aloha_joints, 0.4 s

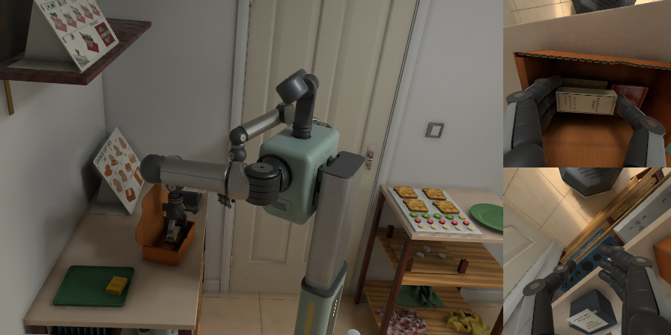R joints 87 50 -103 124 -73 -13 81, 422 -201 955, 6 7 -100, 16 98 8, 34, tips 0 -26 145, 23 25 147, 0 25 147, -23 25 147. L joints 88 18 -112 90 -67 -1 91, 515 76 904, -1 0 -100, -32 95 0, 85, tips 0 51 145, 23 -46 147, 0 -52 146, -23 -52 147. Torso joints 834. Base. Camera -411 1291 1972, 40 -80 -44, -87 -48 8
[1.542, 0.313, -1.961, 1.574, -1.175, -0.024, 1.589, 0.67, 0.000, 0.051, 0.145, 0.023, -0.046, 0.147, 0.000, -0.052, 0.146, -0.023, -0.052, 0.147, 1.518, 0.875, -1.805, 2.167, -1.274, -0.224, 1.422, 0.27, 0.000, -0.026, 0.145, 0.023, 0.025, 0.147, 0.000, 0.025, 0.147, -0.023, 0.025, 0.147, 0.834, 0.000, 0.000, 0.000]

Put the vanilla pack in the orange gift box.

[1.526, 0.314, -1.967, 1.567, -1.158, -0.042, 1.580, 0.56, 0.000, 0.044, 0.145, 0.023, -0.046, 0.147, 0.000, -0.045, 0.147, -0.023, -0.046, 0.147, 1.518, 0.876, -1.805, 2.167, -1.273, -0.224, 1.421, 0.27, 0.000, -0.027, 0.145, 0.023, 0.025, 0.147, 0.000, 0.025, 0.147, -0.023, 0.024, 0.147, 0.834, 0.000, 0.000, 0.000]
